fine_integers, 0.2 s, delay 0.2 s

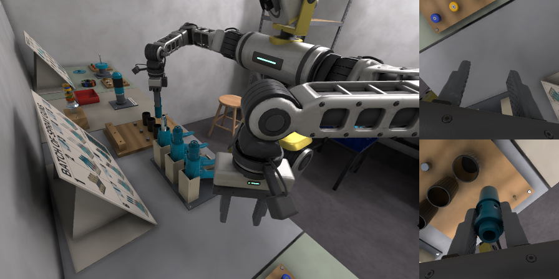R 313 -379 102, 0 0 -100, -53 -85 0, 29. L 468 290 184, 0 0 -100, 76 -65 0, 48. Base. Camera 672 426 497, -54 -63 -56, -80 60 8
31280,-37894,10199,30198,-8575,-65,2936,46836,28979,18379,28506,13193,-40,4769,0,0,0

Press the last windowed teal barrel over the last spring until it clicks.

32947,-32307,16318,25230,-18686,-38,1842,46851,29000,18362,28507,13193,-41,4769,-21,-1,1
